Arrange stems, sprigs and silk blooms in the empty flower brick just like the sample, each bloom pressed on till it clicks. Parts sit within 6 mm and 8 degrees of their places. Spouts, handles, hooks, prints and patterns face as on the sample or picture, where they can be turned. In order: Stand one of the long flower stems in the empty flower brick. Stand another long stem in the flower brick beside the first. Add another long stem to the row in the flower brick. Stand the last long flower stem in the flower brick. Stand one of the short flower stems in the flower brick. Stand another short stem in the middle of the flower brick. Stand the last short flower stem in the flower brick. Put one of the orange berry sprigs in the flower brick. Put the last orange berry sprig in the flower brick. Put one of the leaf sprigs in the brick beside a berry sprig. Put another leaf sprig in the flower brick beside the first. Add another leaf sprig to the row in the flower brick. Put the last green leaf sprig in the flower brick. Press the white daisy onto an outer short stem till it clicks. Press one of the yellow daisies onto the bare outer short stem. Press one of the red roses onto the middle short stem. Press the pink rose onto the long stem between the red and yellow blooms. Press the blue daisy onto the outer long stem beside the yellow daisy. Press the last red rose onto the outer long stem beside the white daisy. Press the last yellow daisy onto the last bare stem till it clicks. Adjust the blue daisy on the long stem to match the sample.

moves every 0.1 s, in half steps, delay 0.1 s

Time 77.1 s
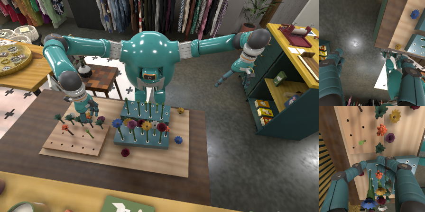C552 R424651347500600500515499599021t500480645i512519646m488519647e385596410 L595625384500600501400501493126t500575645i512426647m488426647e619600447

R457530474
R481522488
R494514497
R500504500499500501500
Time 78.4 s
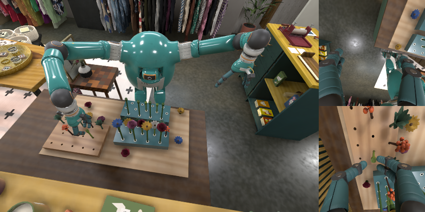C552 R415667340500600500515500599020t500481645i512518646m488518647e383604408 L595625384501600501400501493126t500575645i512426647m488426647e619601447

R500516500t500505500i500495500m500495500
Rt500505500i500495500m500495500
Ri500495500m500495500
Rt500499500i500495500m500494500
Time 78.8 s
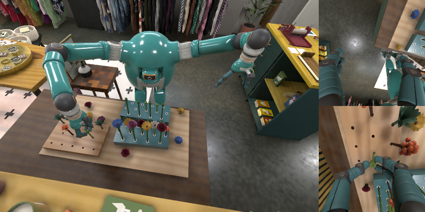C552 R415671340500600499515501599008t500487645i512512647m488512647e382605407 L595625384501600501400501493126t500575645i512426647m488426647e619601447

Rt500502499i500498499m500498499
Rt500506497i500497498m500497498
Rt500511495i500496497m500496497
Rt500510496i500495498
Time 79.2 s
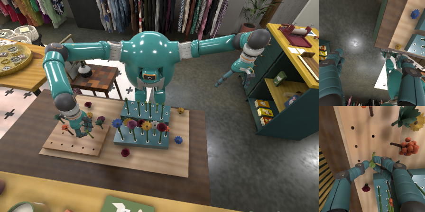C552 R415671340500600499515501599006t500487645i512510647m488510647e382605407 L595625384501600501400501493126t500575645i512426647m488426647e619601447

R500496500t500508497i500494498m500495498
R500482500
R501466499
R507450502
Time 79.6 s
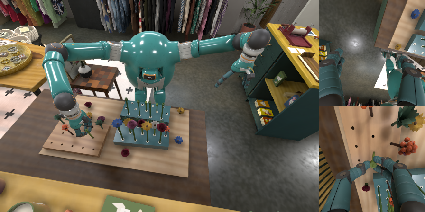C552 R415670340500600500515500599004t500489645i512511646m488510646e382605407 L595625384501600501400501493126t500575645i512426647m488426647e619601447

R519440507e514470504
R542434516e518466502
R565436527
R574444538
